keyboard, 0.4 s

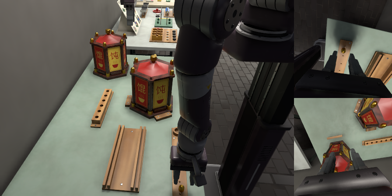R -77 320 1083, -1 100 1, -8 1 -100, 49. L 118 577 373, 0 100 1, -100 0 7, 38. Base. Camera 646, 1 59 81, 100 -1 0

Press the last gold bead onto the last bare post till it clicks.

L> d1 f16 s4
